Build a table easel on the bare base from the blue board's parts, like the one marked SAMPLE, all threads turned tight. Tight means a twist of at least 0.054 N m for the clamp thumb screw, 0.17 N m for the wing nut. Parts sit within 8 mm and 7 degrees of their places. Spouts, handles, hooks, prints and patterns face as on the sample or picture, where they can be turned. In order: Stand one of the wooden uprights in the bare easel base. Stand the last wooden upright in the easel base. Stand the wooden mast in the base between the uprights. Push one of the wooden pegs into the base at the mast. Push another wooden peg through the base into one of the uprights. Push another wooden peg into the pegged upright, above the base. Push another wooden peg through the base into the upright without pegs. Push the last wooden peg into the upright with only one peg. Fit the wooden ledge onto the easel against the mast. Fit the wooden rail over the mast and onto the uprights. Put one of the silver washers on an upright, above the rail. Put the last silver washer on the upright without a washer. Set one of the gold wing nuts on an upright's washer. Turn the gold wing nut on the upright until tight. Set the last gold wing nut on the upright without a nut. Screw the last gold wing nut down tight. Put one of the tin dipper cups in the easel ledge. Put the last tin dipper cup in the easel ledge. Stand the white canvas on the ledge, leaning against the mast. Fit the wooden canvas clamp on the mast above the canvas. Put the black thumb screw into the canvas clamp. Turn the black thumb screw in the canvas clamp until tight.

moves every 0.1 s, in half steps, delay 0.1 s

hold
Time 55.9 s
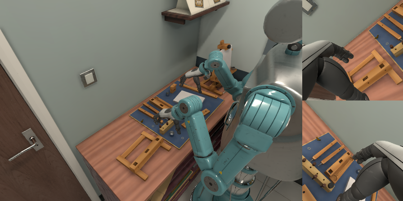C540 R543652457500600500420500560096t515488623i521606624m504606625e611657449 L507660393500600500580500440096t515512623i524395624m506394625e547662331

hold
Li501500500
Li502500500m501500500
Lm502500500
Li502500500
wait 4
B500501498
B499502491
B497504483
B496506474
B495509466
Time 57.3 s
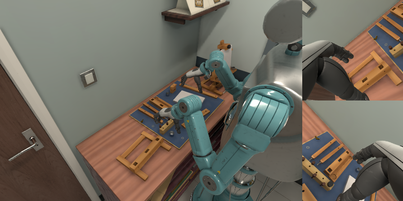C540 R545653458500600500421500562096t515488623i521606624m504606625e613657448 L507660394500600500579500438096t515512623i524395624m506394625e546662331

B494511458
B493512451
B492514444
B491516438
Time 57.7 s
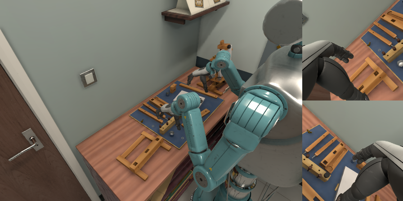C540 R555652460500600500429500571096t515488623i521606624m504606625e621657442 L509660402500600500570500429096t515512623i524395624m506394625e540662334

B491517433
B491518429
B490519425
B490520422
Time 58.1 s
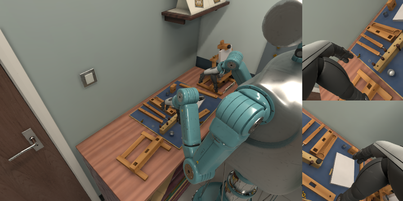C540 R571652461500600500445500584096t515488623i521606624m504606625e632657430 L514660413500600500554500416096t515512623i524395624m506394625e531662341

B489520420
B489521419
B489521419
B490520420
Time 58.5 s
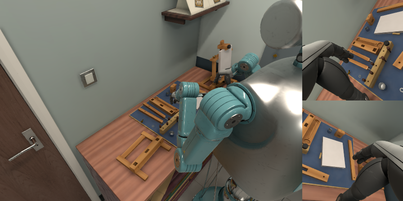C540 R590652457500600500467500595096t515488623i521606624m504606625e641657412 L523660425500600500532500405096t515512623i524395624m506394625e522662351

B490520422
B490519425
B490518428
B491517433
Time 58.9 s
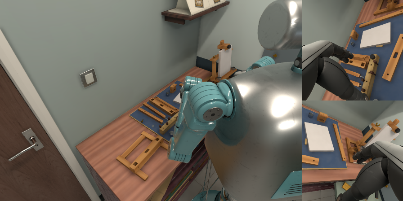C540 R607652450500600500491500600096t515488623i521606624m504606625e647657394 L535660434500600500509500400096t515512623i524395624m506394625e516662363

B492516438
B492514444
B493512451
B494511458
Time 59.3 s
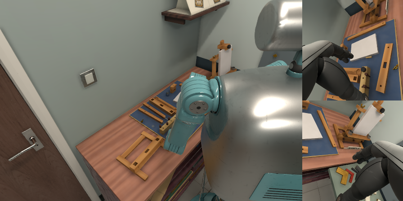C540 R620652441500600500510500599096t515488623i521606624m504606625e647657378 L546660439500600500489500401096t515512623i524395624m506394625e513662373

B495509465
B496506473
B497504482
B499502491
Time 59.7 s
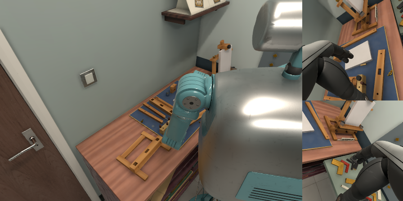C540 R626652434500600500521500598096t515488623i521606624m504606625e647657369 L552660441500600500478500402096t515512623i524395624m506394625e512662379

hold
hold
hold
hold
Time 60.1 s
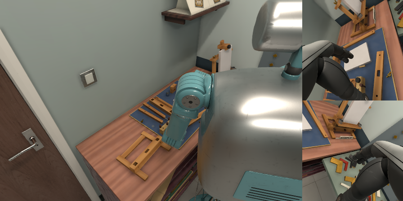C540 R627652434500600500523500597096t515488623i521606624m504606625e646657368 L553660442500600500477500403096t515512623i524395624m506394625e512662380

L490506505500502500500t500498501i500506501m500503500
L477516511500504500500t500492501i500511501m500508500
L455532521500508500500t500488501i500514501m500512500
L438544530500512500500t500487501i500512500m500512500
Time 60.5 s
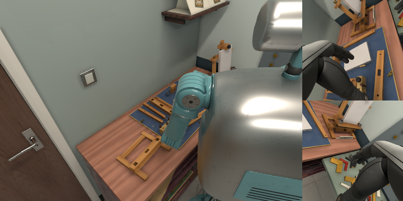C540 R627652434500600500523500597096t515488623i521606624m504606625e646657368 L551662443500600500475500403096t515510624i524401625m506397625e510662378

L426552534500514500500t500490501i500511500m500512500
L420554537500516500500t500495499i500511500m500512500
L418556537500516500500t500497498i500511500m500512500
L420556537502514500500t500493499i500511500m500512500
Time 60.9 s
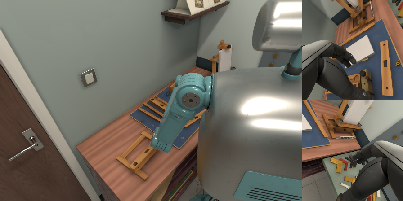C540 R627652434500600500523500597096t515488623i521606624m504606625e646657368 L536672449500600499466499406067t515496625i524415626m506412625e497659373

L420556537502514500500t500490500i500512500m500512500
L420554537500516500500t500489500i500506500m500512500
L418554537500516500500t500489500i500506500m500505500e467480510
L418556537502514500500t500490500m500505500
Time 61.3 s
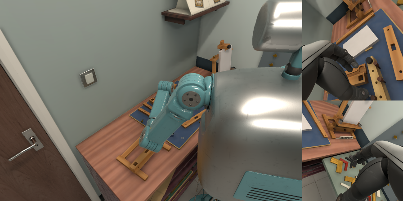C540 R627652434500600500523500597096t515488623i521606624m504606625e646657368 L519684457500600499455500411045t515488625i524429626m506427625e487654371

L420556537502514500500t500497500i500502500m500501500
L420554537500516502500t500492498i499506498m500507498
L418554537500516502500t500498500i500501500m500501500
L420556535500514500500t500496500i500501500m500501500
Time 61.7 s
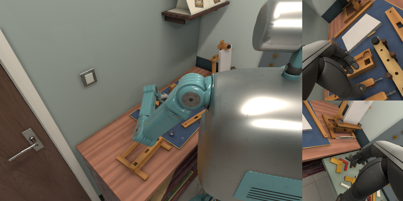C540 R627652434500600500523500597096t515488623i521606624m504606625e646657368 L502696465500600500445500416033t515479624i524432625m506431625e481650376

L422554533500514500500t501486497i499505499m500505498
L430548530500514502500t500499500i500498500m500499500
L447536523502510502500t500501500
L467524512500506502500
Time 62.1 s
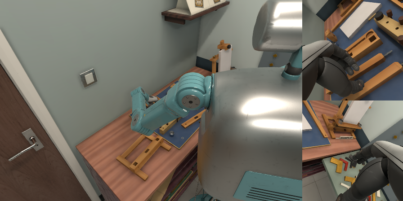C540 R627652434500600500523500597096t515488623i521606624m504606625e646657368 L486707473501600500437500423018t516469623i523436624m506435624e479646388

L484512505
L494504502
hold
hold
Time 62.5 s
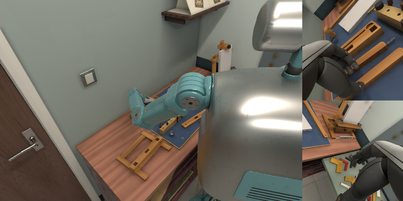C540 R627652434500600500523500597096t515488623i521606624m504606625e646657368 L481710475500600500435500424028t515475624i524431625m506432625e480644392

L500512500
L502524498
L502530500
L500532500
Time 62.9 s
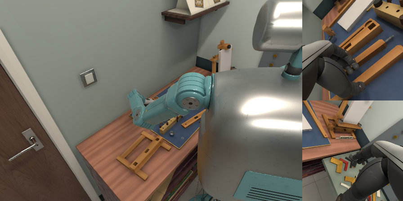C540 R627652434500600500523500597096t515488623i521606624m504606625e646657368 L481713474500600500435500424028t515475624i524431625m506432625e481645393

L500530500
L500524500502502500500
L500516498
L500508500500500500500
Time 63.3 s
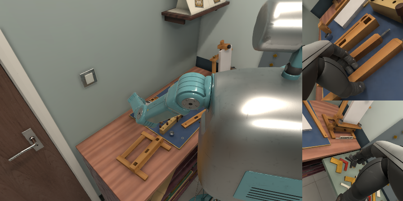C540 R627652434500600500523500597096t515488623i521606624m504606625e646657368 L481719474500600500434500425028t515475624i524431625m506432625e484645396

L500504500
hold
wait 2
Lt500496500i500504500m500504500
hold
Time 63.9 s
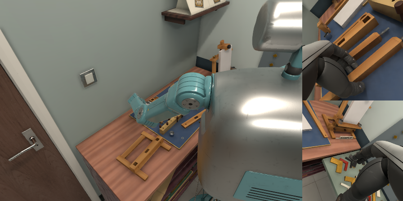C540 R627652434500600500523500597096t515488623i521606624m504606625e646657368 L481720474500600500434500425028t515475624i524431625m506432625e484645396

Li500504500m500504500
Lt500497500i500505500m500504500
Lm500504500
Lt500497500i500505500m500504500
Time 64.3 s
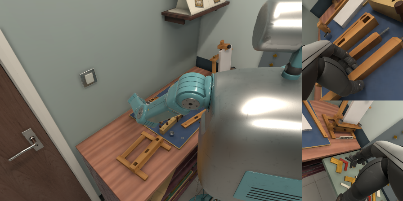C540 R627652434500600500523500597096t515488623i521606624m504606625e646657368 L481720474500600500434500425020t516471624i524436625m506436625e484645396

Lt499502500i500505500m500504500
Lt500496499i500502499m500501499
Lt501486496i499505498m500505498
Lt502476492i498508496m500508496
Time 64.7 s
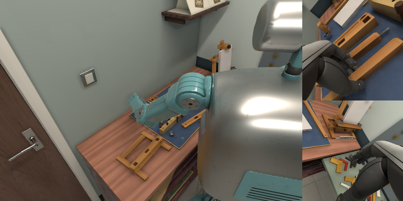C540 R627652434500600500523500597096t515488623i521606624m504606625e646657368 L481720474500600500434500425017t515472624i524440626m506440625e484645396

Lt502476492i498510497m500510496
Li498512496m499511495
Lm499511495
hold
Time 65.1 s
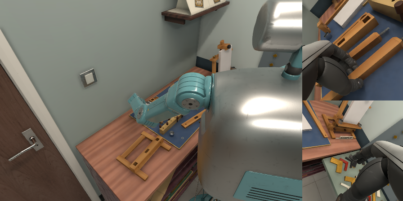C540 R627652434500600500523500597096t515488623i521606624m504606625e646657368 L481720474500600500434500425014t516468624i523439625m506439625e484645396

hold
L500492500
L500482500
L500466500
L500452500
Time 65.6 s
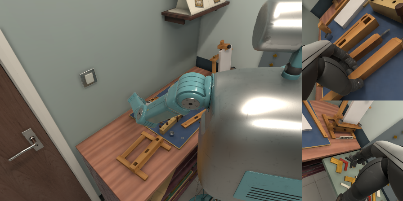C540 R627652434500600500523500597096t515488623i521606624m504606625e646657368 L481718474500600500434500425014t515468624i523439625m506439625e484645395

L500444500
L498442498500498498500
L493448488499492488500
L489458477499486478500
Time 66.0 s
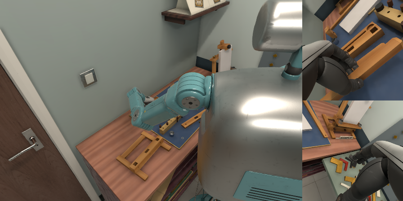C540 R627652434500600500523500597096t515488623i521606624m504606625e646657368 L481707474500600500435500424014t515468624i523439625m506439625e479644391

L484466469496482474500
L484468465496480472500
L484468465496480470500
L484468465496480470500
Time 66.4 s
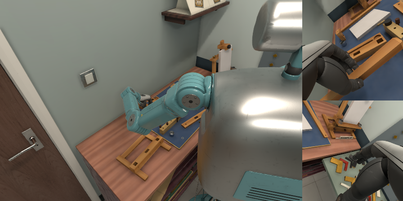C540 R627652434500600500523500597096t515488623i521606624m504606625e646657368 L479699468517598499446509417014t515468624i523439625m506439625e475644383

L482468465496480470500
L484468465496480470500
L484470467496480472500
L486474469496482474500
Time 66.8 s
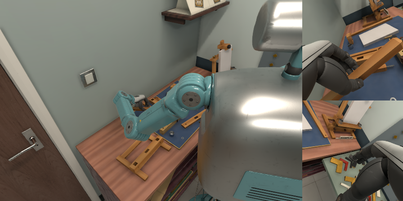C540 R627652434500600500523500597096t515488623i521606624m504606625e646657368 L476691461539592501462517409014t515468624i523439625m506439625e473644375

L491482477497488480500
L495488486499492488500
L498494494
hold
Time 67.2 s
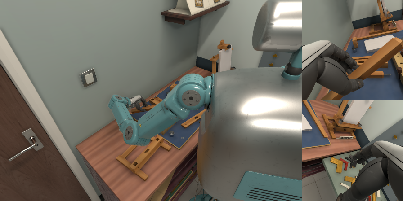C540 R627652434500600500523500597096t515488623i521606624m504606625e646657368 L475687456551586504474521406014t515468624i523439625m506439625e474645370

hold
hold
B502496504
B506486516
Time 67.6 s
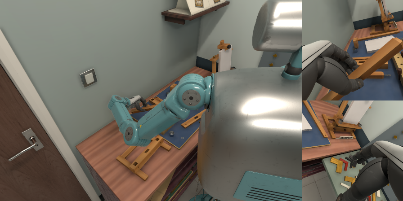C540 R627652434500600500523500597096t515488623i521606624m504606625e646657368 L474687456552586505474521406014t515468624i523439625m506439625e474645369

B511472531
B517459544
B520451552
B521450554
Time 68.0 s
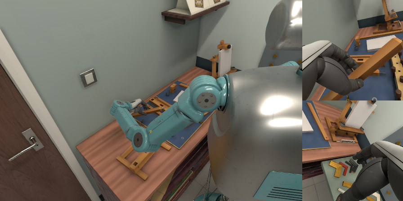C540 R632652440500600500513500599096t515488623i521606624m504606625e656657375 L478687446551586510484521403014t515468624i523439625m506439625e483645362

B519455550
B515464540
B510477526
hold
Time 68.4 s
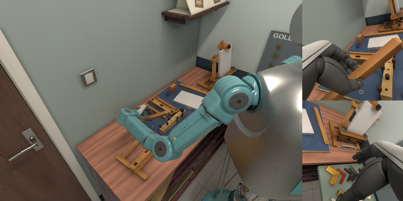C540 R638653451500600500499500600096t515488623i521606624m504606625e671657391 L484687435549586517498521402014t515468624i523440625m506439625e503645352

hold
L494502498500500498500
hold
hold
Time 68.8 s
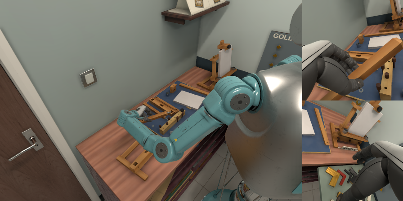C540 R637652451500600500498500600096t515488623i521606624m504606625e672657393 L483687435549585517499521402014t515468624i523440625m506439625e505645351

hold
hold
R496498500
R486496503502498500500 L500498496500498496500
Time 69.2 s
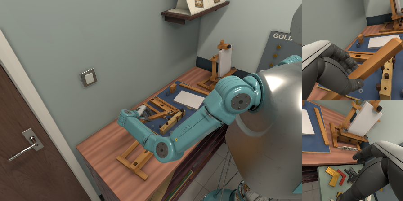C540 R637652451500600500498500600096t515488623i521606624m504606625e672657392 L484687435549585517499521402014t515468624i523440625m506439625e505645351

R468492506504494502500 L500496492502494492500
R441482512510490501500 L497494484503488484500
R415474515514486503500e478480535 L497490478503484476500
R399470518516484503500e483470553 L496488474504480472500
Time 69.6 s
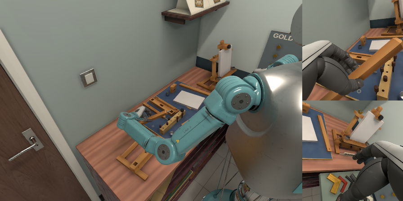C540 R628650453499600505493495600096t515488623i521606624m504606625e669656394 L484685433555581522506522403014t515468624i523440625m506439625e506646350

R397470520516482503500e490460563 L496488472504478472500
R395470520516482505500e490452567 L498488472504478470500
R393468520516482505500e488444567 L498488470504480470500
R393470520516482505500e482438565 L498490472504480470500
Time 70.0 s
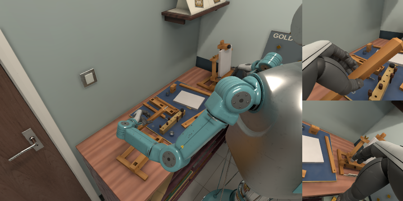C540 R606643458496599516481483597096t515488623i521606624m504606625e666648407 L484682427567566534526521406014t515468624i523440625m506439625e510648345

R395470518514482505500e478432561 L498490474504480470500
R399478514514480503500e479430555 L499492478504480470500
R402488508516478503500e481432547 L501494480504478472500
R413512493516474499500e488448535 L503498482504478472500
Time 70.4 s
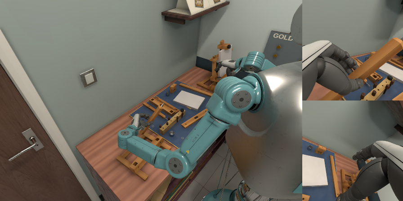C540 R584638462492596527468472591096t515488623i521606624m504606625e661634420 L484680422574550546544516412014t515468624i523440625m506439625e515650340

R423534479516470497500e493462524 L505500484504480470500
R428548470516466495500e495464520 L503502488504480470500
R432556468516464493500e491462517 L505504490504480470500
R436558466516464493500e482478505 L507506490504480470500
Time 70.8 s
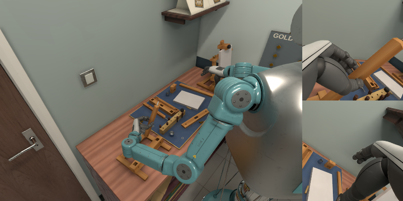C540 R567645458489593536449464578096t515488623i521606624m504606625e658624426 L484679420574532559560507420014t515468624i523440625m506439625e521653337

R438560464516464493500e477510487 L508506492504478470500
R443564457512464497500 L508508492504478472500
R455570453506466500500e494546472 L508506494504480472500
R473578446498466504500e510556469 L508506494504480472500
